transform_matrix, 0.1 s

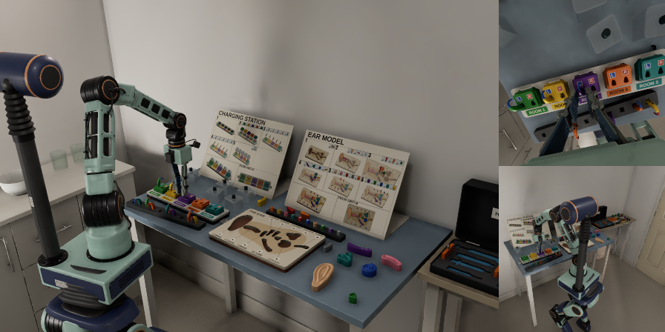R 474 22 70, -1 1 -100, -27 -96 0, 18. Base. Camera -1003 -1048 935, 81 42 -40, 44 -90 -5
matrix: 0.964 -0.265 -0.008 0.474 -0.265 -0.964 0.007 0.022 -0.010 -0.005 -1.000 0.070; gripper: 0.018
base: 0.000 0.000 0.000

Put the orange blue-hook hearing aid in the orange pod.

matrix: 0.964 -0.266 -0.009 0.474 -0.266 -0.964 0.007 0.022 -0.011 -0.005 -1.000 0.072
